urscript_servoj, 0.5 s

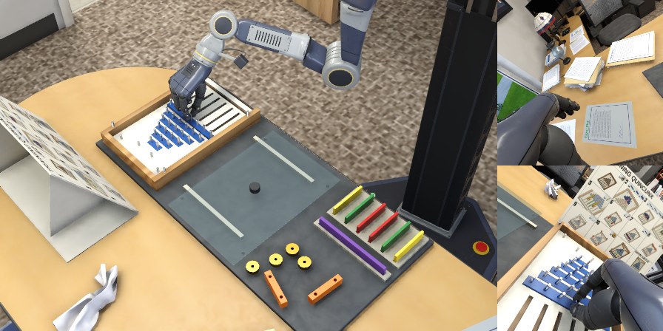R joints 83 12 -19 94 38 -76 -48, 347 -524 52, 14 -1 -99, 96 -25 13, 0, tips 15 38 124, 16 54 126, 6 45 65, -10 42 57, -22 41 52. L joints 74 82 -32 115 83 -115 29, 371 333 413, 0 0 -100, -100 0 0, 96, tips 15 12 123, 21 -106 124, 4 -106 125, -13 -107 122, -28 -104 102. Torso joints 554. Base. Camera 1179 297 1189, -52 -40 -76, -58 82 -4
servoj([1.4550, 0.2085, -0.3308, 1.6468, 0.6654, -1.3283, -0.8402]) # right
rq_move(255) # right
set_thumb([0.015, 0.038, 0.124]) # right
set_index([0.016, 0.054, 0.126]) # right
set_middle([0.006, 0.045, 0.065]) # right
set_ring([-0.010, 0.042, 0.057]) # right
set_little([-0.022, 0.041, 0.052]) # right
servoj([1.2864, 1.4280, -0.5629, 2.0073, 1.4502, -2.0128, 0.5016]) # left
rq_move(0) # left
set_thumb([0.015, 0.012, 0.123]) # left
set_index([0.021, -0.106, 0.124]) # left
set_middle([0.004, -0.106, 0.125]) # left
set_ring([-0.013, -0.107, 0.122]) # left
set_little([-0.028, -0.104, 0.102]) # left
set_torso([0.554])
set_base([0.000, 0.000, 0.0000])

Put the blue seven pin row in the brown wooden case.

servoj([1.4278, 0.2422, -0.3478, 1.6197, 0.6087, -1.3454, -0.7910]) # right
set_thumb([0.017, 0.046, 0.122]) # right
set_index([0.017, 0.046, 0.123]) # right
set_ring([-0.011, 0.042, 0.057]) # right
set_little([-0.021, 0.041, 0.052]) # right
set_base([0.000, 0.000, 0.0001])
